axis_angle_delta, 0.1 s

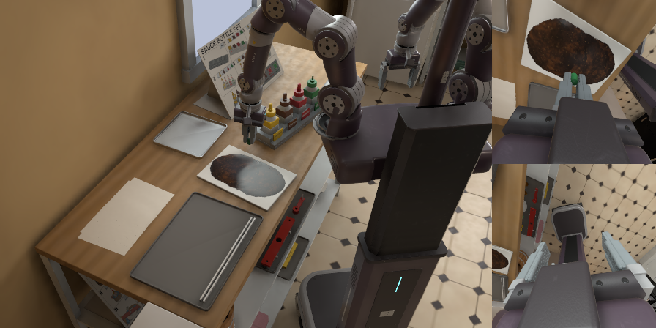R 335 -100 262, 0 0 -100, 0 -100 0, 94. L 219 417 165, -2 2 -100, -41 -91 -1, 12. Base. Camera -969 576 1165, 73 -9 -68, -12 -99 0

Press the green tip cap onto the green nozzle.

right position: 0.0 0.0 0.0; rotation: 0.99 -0.12 0.12 0.1
left position: 5.3 -3.5 0.7; rotation: -0.71 -0.71 -0.07 0.9; gripper: 0.0
base: 0.0 0.0 0.0
